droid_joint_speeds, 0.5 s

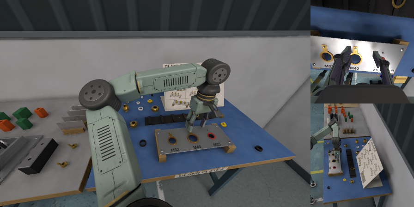R joints -27 113 70 114 61 98 81, 543 -238 968, -1 0 -100, 10 -99 0, 57. Torso joints 578. Base. Camera 243 -11 1323, 81 -11 -58, -13 -99 0

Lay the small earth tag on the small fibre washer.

[0.38, -0.08, 0.28, -0.66, 0.26, 0.04, 0.47, 0.52, 0.000, 0.000, 0.000, 0.000]
